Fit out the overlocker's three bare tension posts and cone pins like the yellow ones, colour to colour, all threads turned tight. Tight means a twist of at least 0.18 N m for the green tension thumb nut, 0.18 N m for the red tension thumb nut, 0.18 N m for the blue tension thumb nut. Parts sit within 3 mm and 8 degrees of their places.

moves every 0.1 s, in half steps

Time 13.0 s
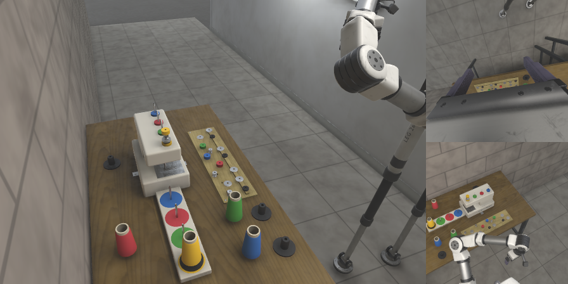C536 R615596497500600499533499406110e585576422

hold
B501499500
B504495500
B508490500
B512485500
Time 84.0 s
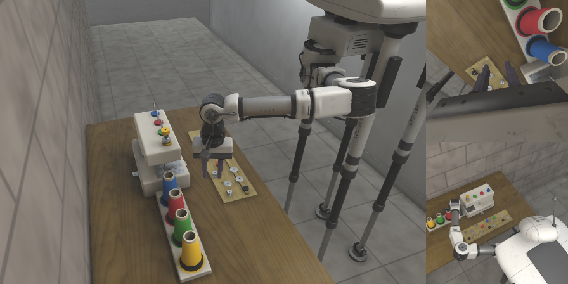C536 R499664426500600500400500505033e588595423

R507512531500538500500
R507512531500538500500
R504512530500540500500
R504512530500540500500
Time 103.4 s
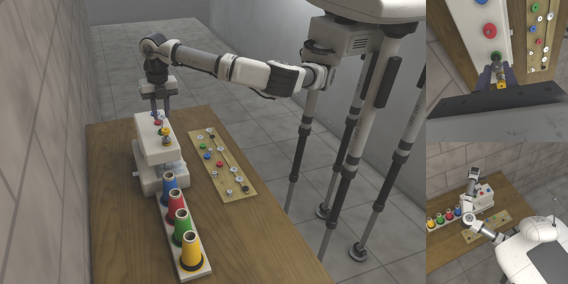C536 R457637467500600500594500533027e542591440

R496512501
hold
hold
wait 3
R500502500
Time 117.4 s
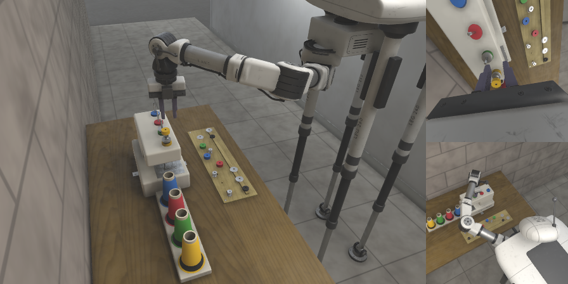C536 R465636466499600500599501514026e548590437

R538502494500526498500
R538518496500526498500
R540534496500528500500
R548552494500532500500
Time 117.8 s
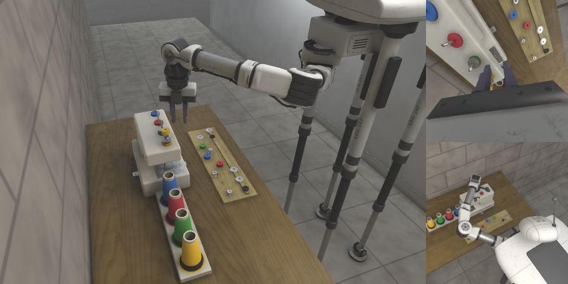C536 R473641465499600500600501493026e555593432

R552564493500534500500
R554576493500536498500
R554584493500536498500
R554590493500536500500
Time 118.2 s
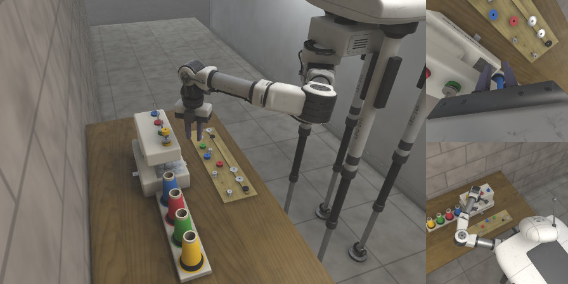C536 R485658464500600499594500467026e565601426

R552590493500534500500
R550592493500534500500
R548592494500532500500
R546584494500530498500
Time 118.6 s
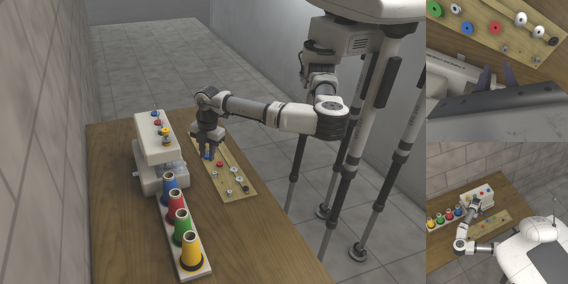C536 R496678462499600500583500445026e575612422

R540570494500526498500
R528552496500518500500
R518534498500512500500
hold
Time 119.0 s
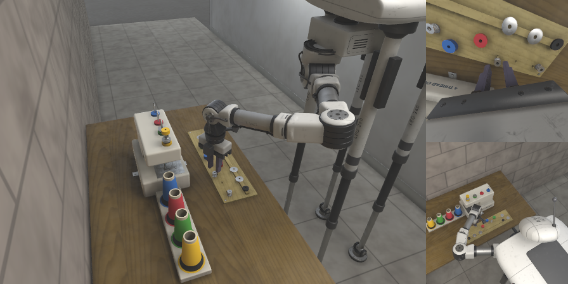C536 R501688462500600500575500434026e580617421

R502504500
hold
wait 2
R500510498
R500522498
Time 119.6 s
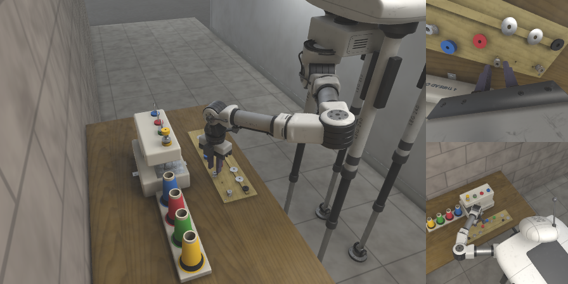C536 R501689462500600500576500434026e580618421

R500524500
R500516500
R500508500
hold
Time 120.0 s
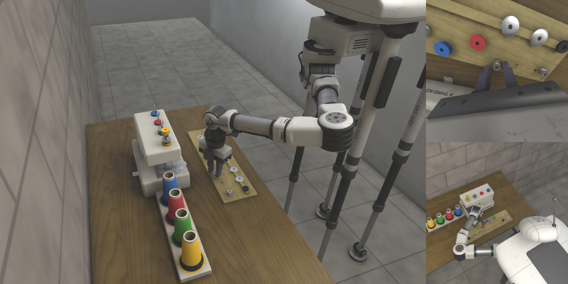C536 R501692462500600500576500434026e580620421

hold
R500500500500500500474
hold
hold
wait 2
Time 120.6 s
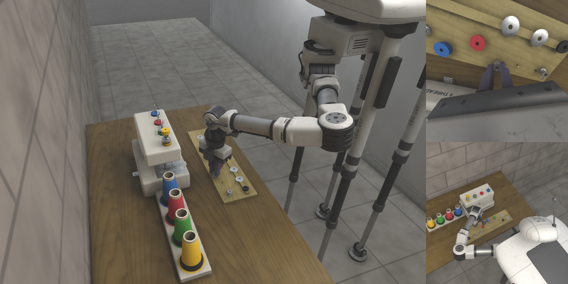C536 R501693462500600500576500434015e580620421

hold
hold
hold
R498478500
R494452501500496500500e498484498
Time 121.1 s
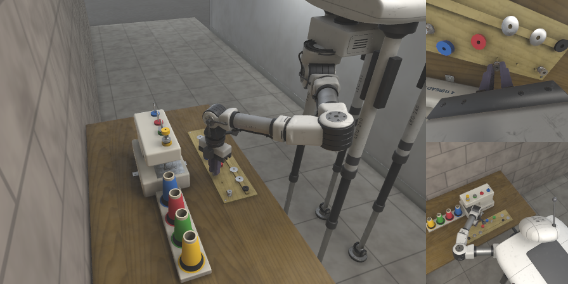C536 R501689462500600500576500435014e580619421

R478430503500484500500
R462416504502474500500
R450408507502468500500
R448408507500466500500
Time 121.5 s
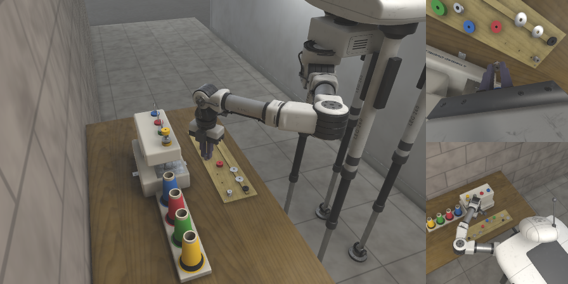C536 R492671463500600500587500451014e574611422

R446410507500464500500
R446414507500464500500
R446420507500464500500
R444426508500464500500
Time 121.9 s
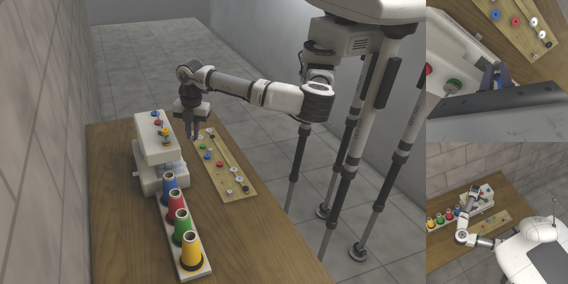C536 R481653464501600500597499476014e564601426

R444432508500462500500
R446436507500462502500
R448440507500464502500
R450442505500468500500
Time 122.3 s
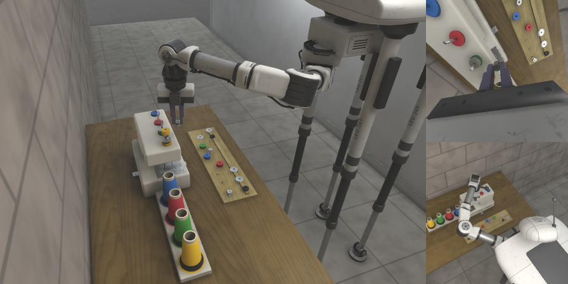C536 R469639466500600501600500504014e554593433

R458454505500474500500
R468468505498478500500
R474484503498482500500
R474494503500482500500
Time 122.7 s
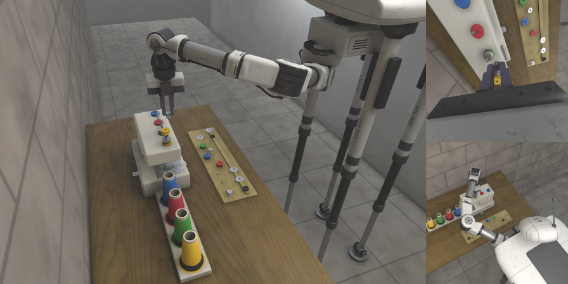C536 R462633467500600500598500520014e547589438

R470500502500480500500
R470502502500480502500
R478508503500486502500
R488514501500492500500
